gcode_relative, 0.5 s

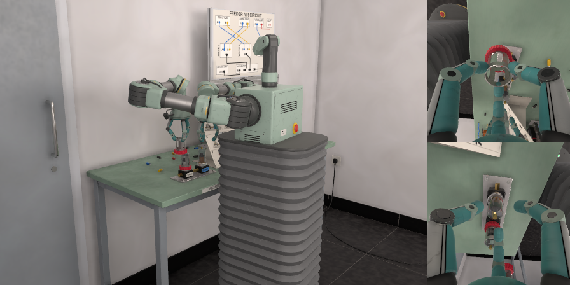R 427 -103 178, 0 -1 -100, -86 50 0, 53, tips 0 -34 147, 30 17 147, -30 17 146. L 410 113 221, 1 0 -100, 86 50 0, 35, tips 0 25 145, 22 -14 146, -23 -13 145. Base. Camera -776 1480 632, 57 -79 -23, -81 -59 0

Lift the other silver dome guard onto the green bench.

T1 G91 G1 X3.1 Y12.7 Z-16.1 A-0.2 B0.0 C0.0 S53.2
T2 G91 G1 X-2.0 Y17.3 Z-101.7 A-0.1 B0.0 C0.0 S20.3
T2 M100 (thumb) 0.0 1.3 0.9
